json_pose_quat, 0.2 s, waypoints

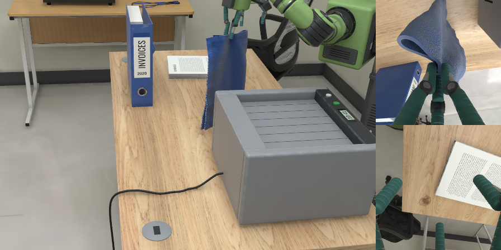R 474 54 225, 0 0 -100, 0 100 0, 102. L 275 544 344, 14 4 -99, -86 50 -10, 8. Camera -484 1851 839, 50 -72 -48, -81 -58 4
{"right": {"position": [0.474, 0.054, 0.225], "rotation": [0.000, 0.000, 1.000, 0.000], "gripper": 0.102}, "left": {"position": [0.275, 0.544, 0.344], "rotation": [0.069, -0.498, 0.864, -0.020], "gripper": 0.008}}

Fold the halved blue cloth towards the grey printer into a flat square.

{"left": {"position": [0.276, 0.543, 0.344]}}
